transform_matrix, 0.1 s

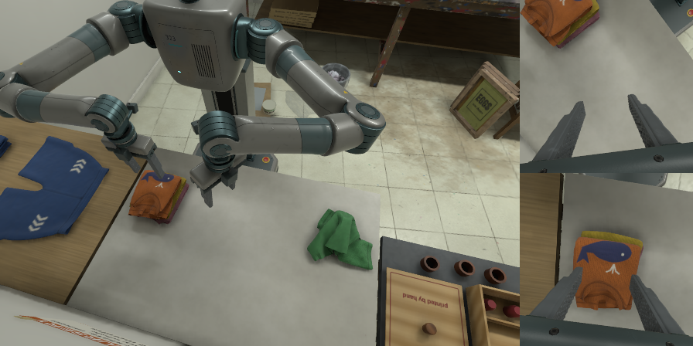R 505 -34 150, -1 0 -100, 0 100 0, 75. L 556 236 222, 0 -14 -99, -87 49 -7, 68. Base. Camera 851 440 875, -50 -15 -85, -26 97 -2
right matrix: -1.000 0.003 -0.005 0.505 0.003 1.000 -0.003 -0.034 0.005 -0.003 -1.000 0.150; gripper: 0.075
left matrix: -0.498 -0.867 0.002 0.556 -0.859 0.493 -0.139 0.236 0.119 -0.071 -0.990 0.222; gripper: 0.068
base: 0.000 0.000 0.000

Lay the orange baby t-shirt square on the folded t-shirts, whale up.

right matrix: -1.000 -0.002 -0.005 0.505 -0.002 1.000 -0.002 -0.036 0.005 -0.002 -1.000 0.118; gripper: 0.070
